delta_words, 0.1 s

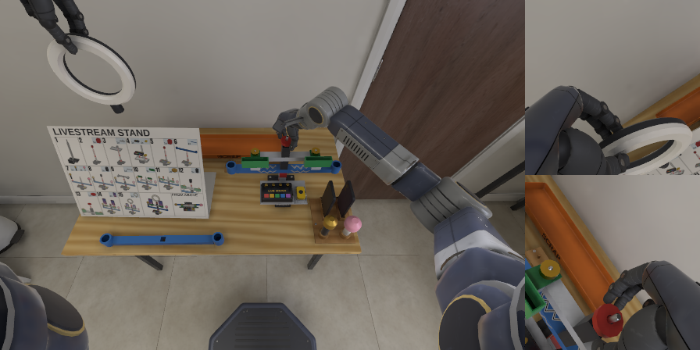R 77 541 505, 0 100 0, -43 0 90, 42, tips 15 17 125, 24 74 125, 6 74 125, -10 40 66, -21 40 59. L -362 225 469, 0 100 0, 1 0 -100, 16, tips 15 -30 125, 24 -61 126, 6 -61 125, -10 -43 56, -22 -42 51. Base. Head 0 55. Camera 803, 0 82 57, 100 0 0

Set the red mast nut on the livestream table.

R left 1 close 8t500504500i500495500m500496500l500500500 L right 0 close 15t504470488i497517493m499510496r500501500l501500500 B500500500
